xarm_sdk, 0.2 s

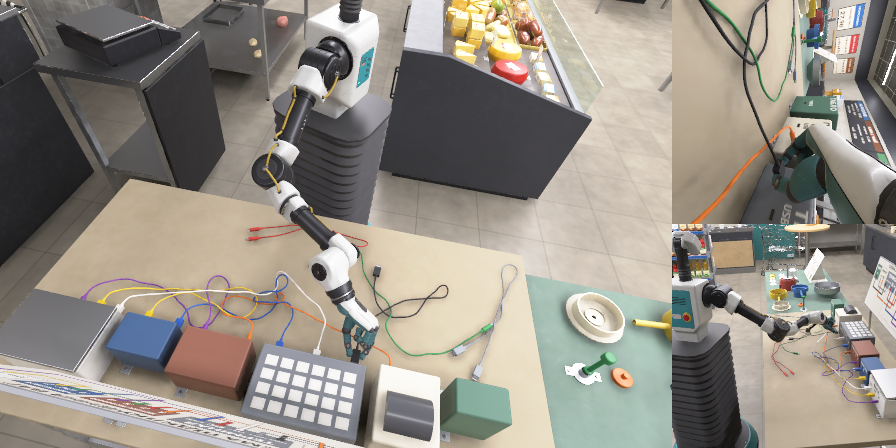R 475 -697 52, 24 -67 -71, 94 34 0, 6, tips 15 32 124, 15 62 126, 6 45 63, -10 43 56, -22 41 51. Base. Camera 560 -1043 910, -30 59 -75, 85 52 7
arm.set_servo_cartesian([475.1, -697.3, 52.1, -179.7, 45.1, 110.1])
arm.set_gripper_position(54)
arm.move_thumb(14.7, 32.4, 124.4)
arm.move_index(15.2, 62.0, 125.7)
arm.move_middle(6.4, 44.9, 62.5)
arm.move_ring(-10.1, 43.0, 56.1)
arm.move_little(-22.0, 41.4, 50.7)
base.move(0.0, 0.0, 0.0)

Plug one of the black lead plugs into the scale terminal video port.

arm.set_servo_cartesian([476.3, -703.0, 51.9, -180.4, 44.9, 109.6])
arm.set_gripper_position(0)
arm.move_thumb(15.9, 46.7, 120.3)
arm.move_index(17.4, 46.9, 120.8)
arm.move_ring(-10.2, 43.2, 55.9)
arm.move_little(-21.7, 41.4, 50.6)
